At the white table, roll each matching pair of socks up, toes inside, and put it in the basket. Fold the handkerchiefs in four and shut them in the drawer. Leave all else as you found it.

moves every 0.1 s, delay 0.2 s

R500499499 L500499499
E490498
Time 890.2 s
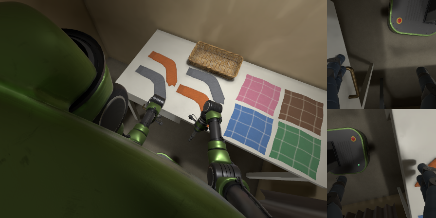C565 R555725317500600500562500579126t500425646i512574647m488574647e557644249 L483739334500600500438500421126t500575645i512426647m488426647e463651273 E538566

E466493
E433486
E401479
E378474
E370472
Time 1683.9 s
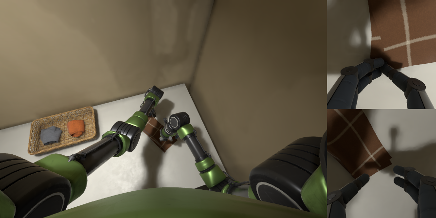C562 R513710317516599505593483532044t500469646i512530647m488530647e561652243 L476728365500599511417506445000t500507645i512496646m488494647e464636295 E497562

Lt500492497i500505498m500506497
Lt500486493i500510495m500511495
L500499499t500483490i500513493m500514493
Lt500484491i500512494
hold
hold
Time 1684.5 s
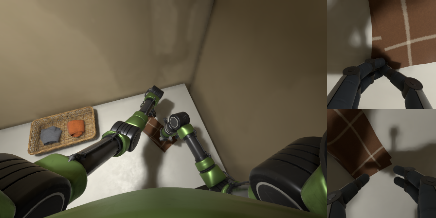C562 R513710317516599505593483532044t500469646i512530647m488530647e561652243 L476728365500599510417506445000t500503645i512498646m488498646e464636295 E497562

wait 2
Lt500501501i500499501m500499500
Lt500502501i500498501m500498500
Lt500503500i500498500m500497500
Lt500493496i500506497m500507497
Lt500487493i500511495m500512495
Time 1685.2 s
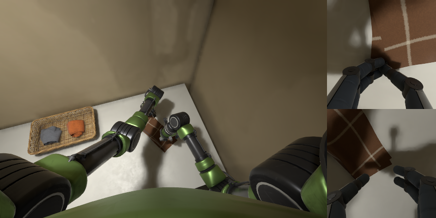C562 R513710316516599505593483532044t500469646i512530647m488530647e561652243 L476728365500599510417506445000t500505645i512496647m488496647e464636294 E497562

Lt500484492i500513494m500514494
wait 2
Lt500499499i500501499m500501499
Lt500501500i500499500m500499500
Lt500502500i500498500m500498500
hold
Lt500499500i500501500m500500499
Lt500498500i500501500
Lm500501500
Lm500501500
Lt500500499
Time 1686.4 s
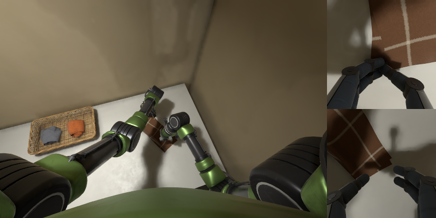C562 R513710316516599505593483532044t500469646i512530647m488530647e561652243 L476728365500599510417506445000t500504644i512496646m488496646e464636295 E497562

Li500500499m500501500
hold
Lt500499500i500501500
Lt500499500i500501500m500501499
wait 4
L499498499
L499496499t500502500i500498500m500498500
L499494499t500507501i500494501m500494501
R500499500500501500500 L499491498500501499500t500512501i500488501m500488501
R500499501500503501500 L497489496500503499500t500508501i500492501m500493501
R501498503500506501500 L494486491499507498500t500510500i500490500m500490500
R501497505500509502500 L490485486499510497500t500505500i500495500m500495500
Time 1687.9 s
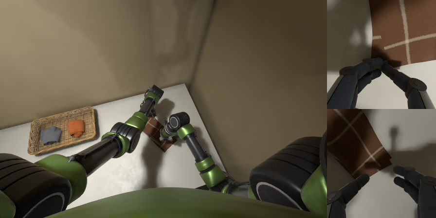C562 R513710316516599505593483532044t500469646i512530647m488530647e561652243 L476726365500599511417506445001t500510645i512491647m488491647e464637293 E497562

R501497508500513503500 L487483482498513496500t500508500i500492500m500491500
R501496509500515503500t500497500i500503500m500503500 L485482479498515495500t500504500i500495500m500495500
R502496510500515503500 L485482478498516495500t500507500i500493500m500493500
R501496511500515503500t500498500m500502500 L487483476498517496500t500504500
R500497512500516503500 L489484474498518497500t500506500i500493500m500493500
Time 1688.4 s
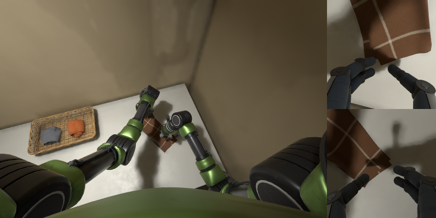C562 R514709319513599502598486517045t500468646i512530647m488531647e560652243 L472719359507599508409510459024t500521645i512480647m488480647e458644282 E497562

R498497513500516503500t500497500i500503500m500503500 L493486471498520499500
R496497514501516503500 L496488468499521500500t500506500i500494500m500494500
R495497516501515503500t500498500m500502500 L499489465500521502500
R494497516501515503500 L500490464500521502500t500505500i500495500m500495500
R493497516501516503500t500498500i500503500m500503500 L501491465500522502500t500505500i500495500m500495500
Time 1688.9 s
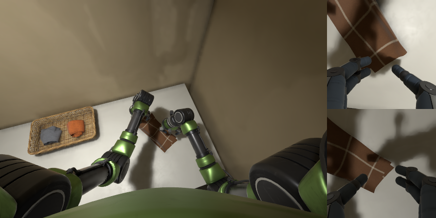C562 R513708325509600499599491493052t500465646i512534647m488534647e559652245 L468712348512599502402513486039t500529645i512472647m488472647e453650266 E497562

R492498515501516503500 L503492467501522502500t500505500i500495500m500495500
R490498514500516503500t500498500i500502500m500502500 L505493470501522503500
R487498513499516503500 L509494475502521503500
R484498512499517503500 L512496480503521502500t500503500i500496500m500496500
R483499511499517503500 L515497483504521501500t500503500
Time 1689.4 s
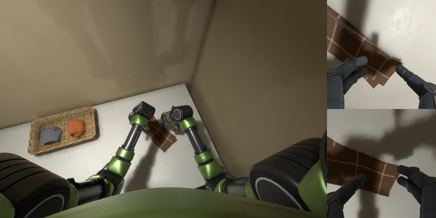C562 R510707333504600498595496469057t500463646i512537647m488537647e558652249 L469708333509600499402509520052t500535645i512466647m488466647e448652249 E497562

R482499510499517503500 L515498485505522501500
R481499509499517503500 L516498486505521501500
R482498509499516503500t500497500i500503500m500503500 L515498487504520501500t500503500i500497500m500497500
R484498508499514503500 L514498488504517501500
R488499506499511503500t500497500m500503500 L510499491503513501500
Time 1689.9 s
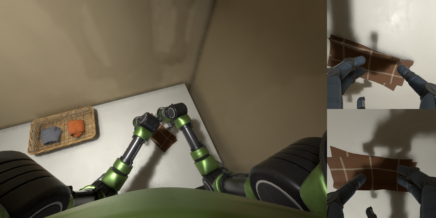C562 R502707338499600496583499445057t500462646i512537647m488537647e556652253 L475707325506600503415504552059t500539645i512462647m488462647e443652240 E497562

R493499503 L507499494502509501500
R497499501500503501500
R499499500500501500500 L502500498
hold
hold
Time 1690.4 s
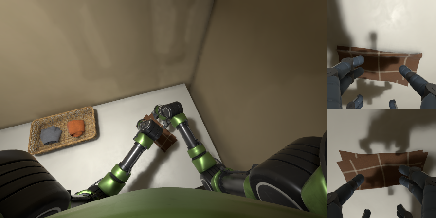C562 R497707341494600495574500433063t500459646i512539647m488540647e554652256 L479706322505600506426500567064t500541645i512460647m488460647e440652236 E497562

hold
R500501499 L500500499
R500503498 L500502499
R499507497 L501507500500500499500
R498512497499500499500 L502513501
R497519496 L503519503
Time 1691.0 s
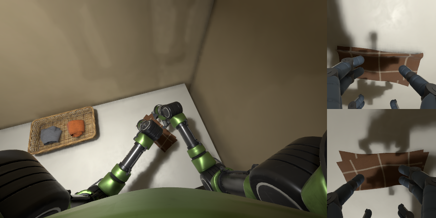C562 R497707341495600494574500433063t500459646i512539647m488540647e554652256 L479707322505600506426500567064t500541645i512460647m488460647e440652236 E497562

R496523496 L504523504499500499500
R496526495499500499500 L504525505
R496525495 L504525504
R497522496 L503522503500500499500
R498518497 L502518501
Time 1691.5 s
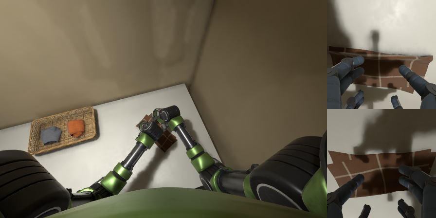C562 R495717339496600493574498433063t500459646i512539647m488540647e553652257 L481717324507600504426502567064t500541645i512460647m488460647e442652238 E497562

R499514498 L501514500
R499513499 L501513499
R500512499 L500512499
R500511499 L500511499
R500509499 L500509500
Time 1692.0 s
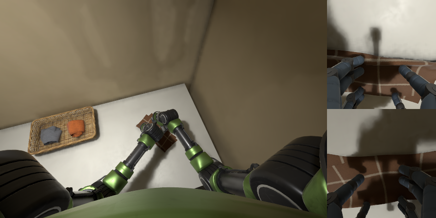C562 R495725339496600492574498433063t500459646i512539647m488540647e553652258 L481725324507600504426503567064t500541645i512460647m488460647e443652240 E497562

R500507500 L500507499
R500505500 L500505499
R501503499
hold
hold
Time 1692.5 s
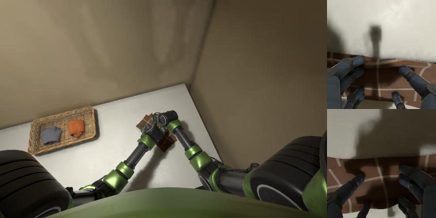C562 R494728339496600493574498433063t500459645i512540647m488540647e552652259 L481728325507600505426502567064t500541645i512460647m488460647e443652241 E497562

R501503499499500499500t500503500i500498500m500498500 Lt500497500i500503500m500502500
Rt500510499i500493499m500493499 Lt500490499i500508499m500508499
Rt500516498i500488499m500488499 Lt500484497i500513498m500512498
Rt500518497i500486498m500486498 Lt500482497i500514498m500514498
Rt500516497i500486498m500487498 L500502498499500499500t500484497i500514498m500513498
Ri500489499m500490499 Lt500490499i500511499m500510499
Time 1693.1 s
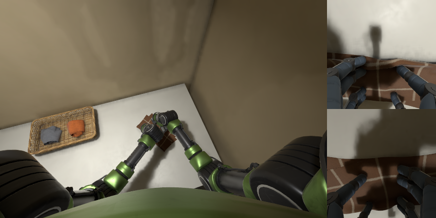C562 R494728339496600493574498433051t500466645i512535646m488534646e552652259 L481728325507600505426502567051t500534644i512466646m488466646e444652241 E497562

Rt500504500m500495500 Lt500496500i500507500m500505500
Rt500500501i500497501 Lt500500502i500503501
Rt500497502i500500501m500501501 Lt500503502i500499501m500499501
R500501498499500499500t500494502i500503502m500503501 Lt500506503i500497502m500497502
Rt500492503i500504502m500505502 Lt500508503i500495502m500495502
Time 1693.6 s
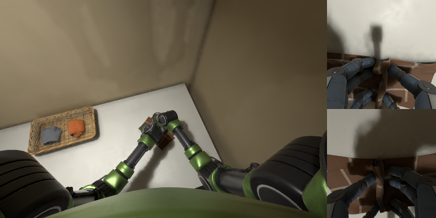C562 R494728339497600492574497433023t500481643i512522644m488521645e552652259 L481728325508600504426504567023t500519643i512479645m488479645e443652241 E497562

Rt500495502m500502501 L499501499499501500500t500506502i500497502m500498501
R501502499t500496503i500501502 Lt500506502
Rt500499502i500498501m500497500 L499502500499500499500t500502502i500501501m500503500
R501502499499500499500t500502500i500497500m500496499 Lt500497500i500503499m500504499
Rt500510497i500491498m500490498 Lt500490497i500509498m500509498
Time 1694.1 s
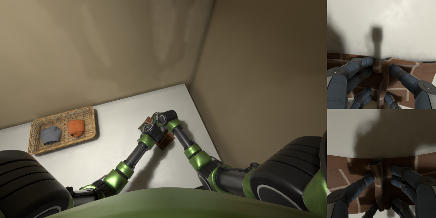C562 R494728339497600492574496433028t500478644i512524646m488524646e552652260 L481728325508600503427504568029t500523644i512476646m488476647e443652241 E497562

Rt500515494i500487496m500487496 L500503499499500499500t500485494i500513496m500513496
R501502498499500499500 Lt500487495
R500501499t500509497i500491498m500492498 L500501499499500499500t500491497i500509498m500508498
R500500499499500499500t500505499i500494499m500495499 Lt500494499m500506499
Rt500504500m500495500 L500500499499500499500i500505499m500505499
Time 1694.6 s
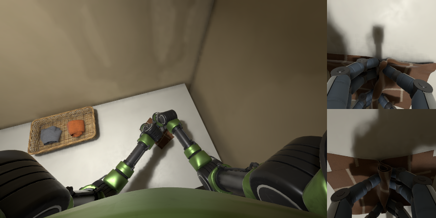C562 R495728339499600491574495433003t500492640i512512643m488511643e552652260 L481729324509600502426505568005t500509640i512487643m488488643e444652241 E497562

R500500499499500499500t500505499i500495499m500495499 L500500499499500499500t500495499i500505499m500505499
R500500499499500499500t500506499i500495499m500495499 L500500499499500499500t500495499i500506499m500506499
R500500499499500499500t500506498m500494498 L500500499499500499500
Rt500506498i500494498 Lt500494498i500507498m500506498
Rt500507498i500493498 Lt500493498i500507498m500507498
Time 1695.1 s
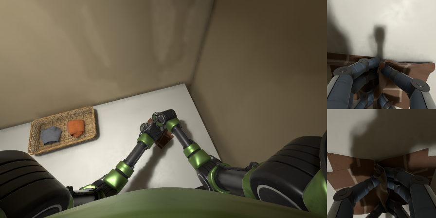C562 R494728339500599489574493433000t500493641i512510644m488509644e551652261 L481728325511599501427508567000t500507641i512490644m488490644e444652241 E497562

Rt500506498
hold
Rt500507497m500493498 Lt500492497i500508497m500508497
Rt500508497i500492497
hold
Rm500492497 Li500509497
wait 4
Lm500509497
hold
hold
hold
R501500499 L500500498
R501497499501500501500 L500497498501500501500t500491496
R501493499502500502500 L500493499502500502500
R501488499503500503500 L500488499503500503500
R500484499503500503500t500508496 L501485498503500503500
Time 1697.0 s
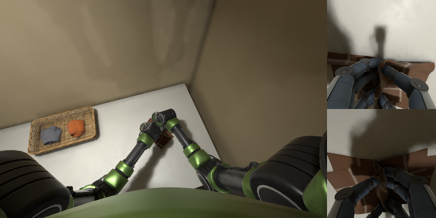C562 R495728338500599489574492433000t500493642i512510645m488509645e551652261 L481728324511599500427508567000t500507642i512490645m488490645e444652241 E497562

R501482499503500503500t500508496i500492497m500492497 L500482498503500503500
R500479499503500503500 L500479499503500503500
R500476499 L500476499
R500473499 L500473499
R501471500 L500471499
